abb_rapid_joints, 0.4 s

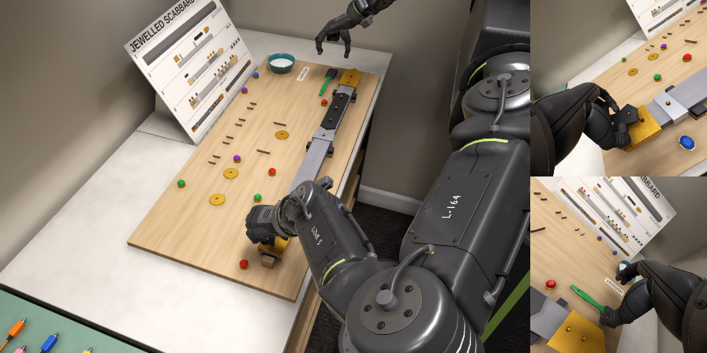R joints 65 92 -88 123 49 -41 50, 431 -379 128, 0 1 -100, 100 1 0, 62, tips 13 1 104, 20 76 105, 5 77 105, -8 34 56, -18 33 50. L joints 65 81 -104 135 19 -44 87, 384 244 77, 1 -19 -98, -100 2 -1, 12, tips 14 -21 91, 15 -55 92, 5 -38 55, -8 -36 49, -18 -34 44. Torso joints 734. Base. Camera 190 703 744, 28 -64 -71, -93 -37 -3
T_ROB_R: MoveAbsJ [65.2,91.9,-87.9,122.8,48.9,-41.5,49.7], vmax, fine, tool0;
T_ROB_R: g_MoveTo 62.4;
T_ROB_R: Set_thumb [13.0,1.4,104.5];
T_ROB_R: Set_index [19.7,76.3,105.2];
T_ROB_R: Set_middle [5.5,76.7,105.3];
T_ROB_R: Set_ring [-8.0,33.6,55.6];
T_ROB_R: Set_little [-17.5,32.9,50.2];
T_ROB_L: MoveAbsJ [65.3,81.2,-103.9,134.7,18.7,-44.4,86.5], vmax, fine, tool0;
T_ROB_L: g_MoveTo 12.2;
T_ROB_L: Set_thumb [13.7,-21.3,91.1];
T_ROB_L: Set_index [14.7,-54.6,91.9];
T_ROB_L: Set_middle [5.4,-37.7,55.2];
T_ROB_L: Set_ring [-8.1,-35.7,49.0];
T_ROB_L: Set_little [-17.8,-34.2,44.4];
Set_torso [733.6];
Set_base [0.0,0.0,0.0];

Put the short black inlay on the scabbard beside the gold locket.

T_ROB_R: g_MoveTo 62.6;
T_ROB_R: Set_thumb [13.1,0.8,104.5];
T_ROB_R: Set_index [19.7,76.4,105.2];
T_ROB_R: Set_middle [5.4,76.1,105.3];
T_ROB_R: Set_ring [-8.0,33.7,55.0];
T_ROB_R: Set_little [-17.3,32.9,50.3];
T_ROB_L: MoveAbsJ [63.2,80.5,-104.1,135.0,14.6,-44.2,90.9], vmax, fine, tool0;
T_ROB_L: g_MoveTo 8.4;
T_ROB_L: Set_thumb [13.1,-22.6,90.1];
T_ROB_L: Set_index [15.4,-50.6,90.3];
T_ROB_L: Set_middle [5.4,-37.7,55.3];
T_ROB_L: Set_little [-17.5,-34.2,44.5];
Set_base [0.0,0.1,0.0];
